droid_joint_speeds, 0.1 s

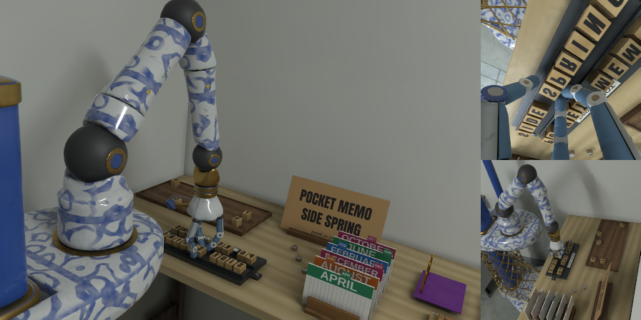R joints 0 36 -7 134 20 8 -25, 386 -44 37, 4 -3 -100, 100 -1 4, 26, tips 0 -44 147, 8 5 146, -9 5 147. Torso joints 590. Base. Camera -483 -601 611, 84 46 -30, 51 -86 10

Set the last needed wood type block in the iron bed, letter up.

[-0.05, -0.04, -0.05, -0.02, -0.01, 0.07, 0.02, 0.82, 0.000, 0.000, 0.000, 0.000, 0.000, 0.000, 0.000, 0.000, 0.000, 0.001, 0.000, 0.000, 0.00]
